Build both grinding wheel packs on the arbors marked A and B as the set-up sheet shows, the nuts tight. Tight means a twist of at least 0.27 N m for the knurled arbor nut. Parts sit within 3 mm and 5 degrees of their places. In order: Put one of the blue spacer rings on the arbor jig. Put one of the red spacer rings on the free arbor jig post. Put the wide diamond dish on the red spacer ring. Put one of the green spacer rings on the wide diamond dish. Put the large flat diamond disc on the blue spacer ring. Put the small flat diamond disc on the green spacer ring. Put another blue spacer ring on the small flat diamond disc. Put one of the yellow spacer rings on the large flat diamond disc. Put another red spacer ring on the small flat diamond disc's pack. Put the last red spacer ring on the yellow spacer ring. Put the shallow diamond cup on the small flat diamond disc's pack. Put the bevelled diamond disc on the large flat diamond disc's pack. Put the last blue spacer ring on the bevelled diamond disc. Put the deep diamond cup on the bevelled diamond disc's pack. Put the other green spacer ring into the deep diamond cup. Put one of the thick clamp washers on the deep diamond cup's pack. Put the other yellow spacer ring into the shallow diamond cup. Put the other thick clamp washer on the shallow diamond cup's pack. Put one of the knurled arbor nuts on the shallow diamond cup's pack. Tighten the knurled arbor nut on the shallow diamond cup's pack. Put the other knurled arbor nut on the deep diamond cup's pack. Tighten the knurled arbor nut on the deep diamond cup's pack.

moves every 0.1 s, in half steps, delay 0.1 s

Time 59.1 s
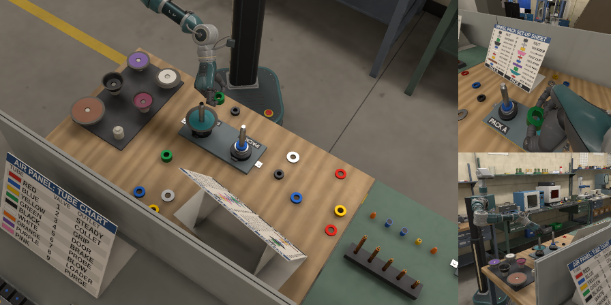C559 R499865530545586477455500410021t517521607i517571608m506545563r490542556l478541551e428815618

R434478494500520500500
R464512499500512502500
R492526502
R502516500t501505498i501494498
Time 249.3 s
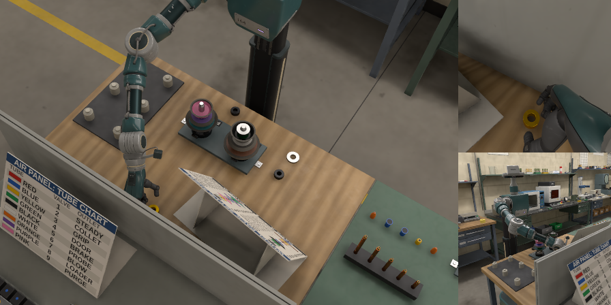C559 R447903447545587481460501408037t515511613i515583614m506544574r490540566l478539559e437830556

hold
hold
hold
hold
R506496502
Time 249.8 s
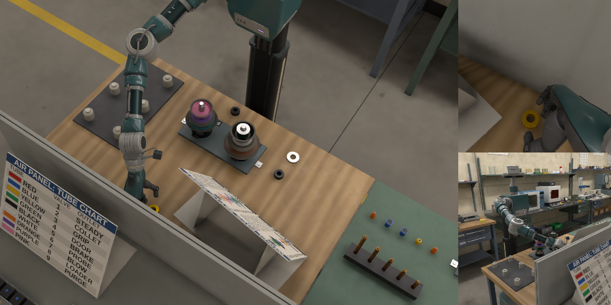C559 R447903447545587481460500408037t515511613i515583614m506544574r490540566l478539559e438831555

hold
hold
hold
R506512494t501504494i501496494
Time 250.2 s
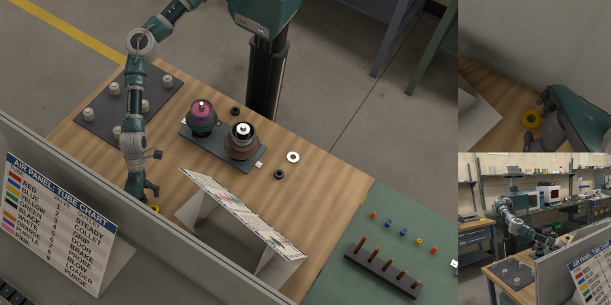C559 R447903447545587481460500408037t515511613i515583614m506544574r490540566l478539559e438830556

R510526488t500503500i501497500
R514536488t500501498i500499498
R510532494t500501500i500499499
R506526500t500504498i500495497m500500498r500500498l501501499
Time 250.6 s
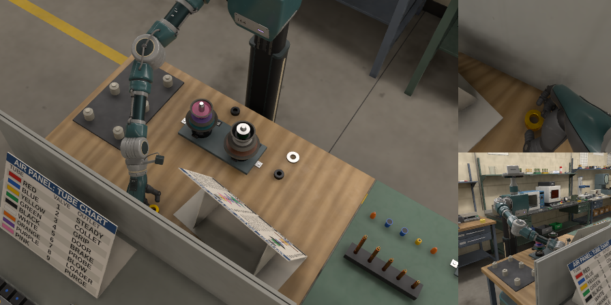C559 R448908444545587481460500408033t515513611i515580612m506544574r490540566l478539559e443834553

R504520504t499500500i499500500m500500501r500499500l501500500
Rt500503500i500498500m500500499r500500499
Rt500499498i500502499m500500501r500500501l500500501
Rt500501500i500499499
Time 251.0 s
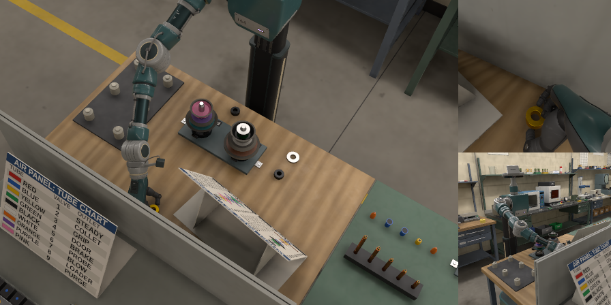C559 R449911444545587481460500408030t515516610i516578610m506544573r490540565l479539559e446837552

Rt500503500i500497499m500500498r500500498l500501498
Rt501499499i500501499m500500501r500500501l501500500
Rt501502496i500498498r500500501l500500501
Rt501501497
Rt500503498i500497499m500500502
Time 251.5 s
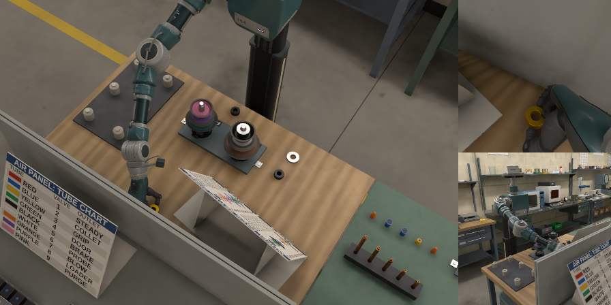C559 R449911444544588481460500408028t516517607i516576608m506543573r490540566l479539560e446837552

Rt501505500i501495500
Ri501495500
Ri501495500
Rt500498500i500499500
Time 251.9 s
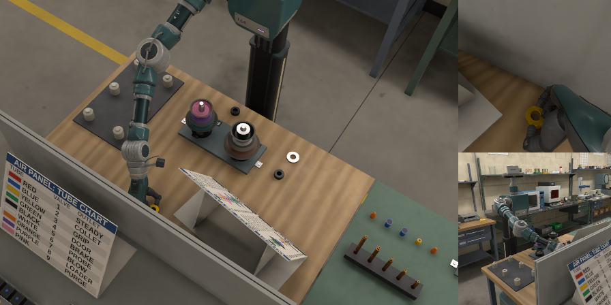C559 R449911444544588481460500408021t517521607i517572608m506543573r490540566l478539560e446837552

Rt500501499i500497499m500501500r500500499l501500499
Rt500504498i501495498m500500497r500500497l501500497
Rt500507498i501494497
R504492502i501494498m500500497r500500497l501500497
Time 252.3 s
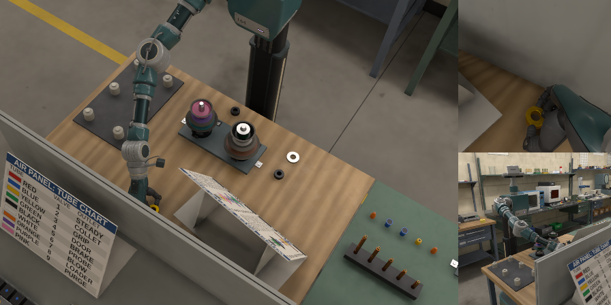C559 R449911444544588481460500408021t517521606i517571607m506544571r490540564l479539558e446837552

R504476502t500505499i500495499m500500497r500500497l501500497
R502464502t500504499i500496499m500500497r500500497e478472501
R502460502t500503499m500500497r500500497l500500498
R502470502l500501498
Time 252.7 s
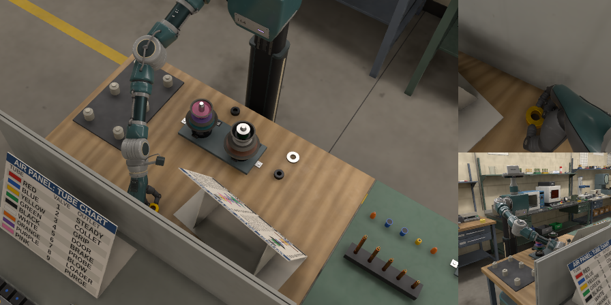C559 R449907444544588481460500408020t516522606i517571607m506543568r490540561l479539555e444835552

Rm500501498r500501498
Rt500502499m500501499l500501499
hold
R504496502
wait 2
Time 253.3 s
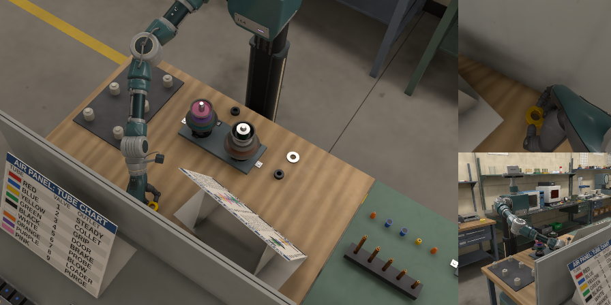C559 R449905444545587481460500408021t517522606i517571607m506544565r490541559l479541553e441832553

Re504494494
Re502484488
Re502478486
R506498502e504480486
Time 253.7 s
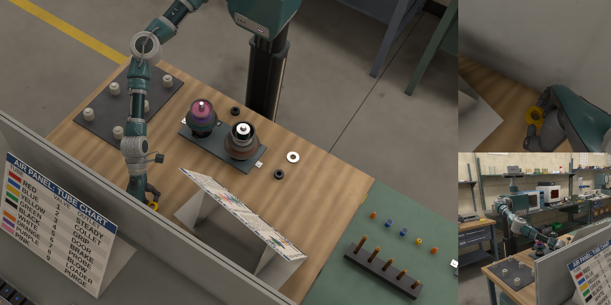C559 R448905444545587481460500408021t517522606i517571607m506544565r490541559l479541553e441830552

Re506482486
Re508484486
hold
hold
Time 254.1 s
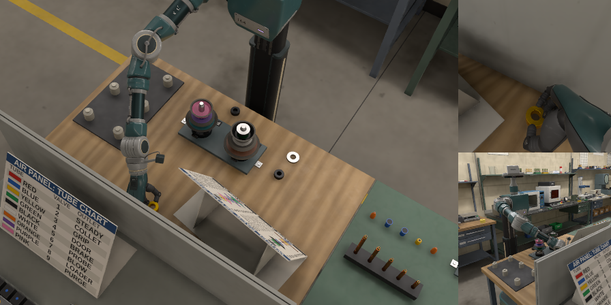C559 R449905444545587481460500408021t517522606i517571607m506544565r490541559l479541553e442825550

hold
R504472502
R504444502e482450499
R502408502t500503499r499501500
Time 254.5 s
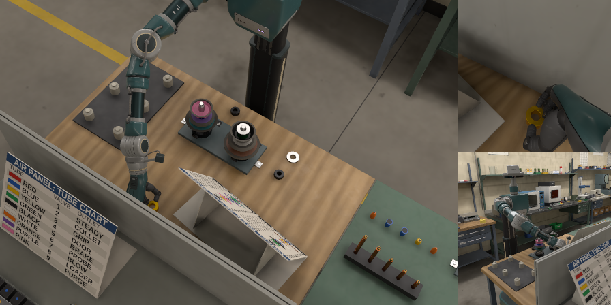C559 R449902444545587481460500408021t517522606i517571607m506544565r490541559l479541553e441823549

R504392502t500502499
R504378502t500503499
R506378502i501495499r500501499
R506378502t500504499i501494499m500500499r500501498l500501499
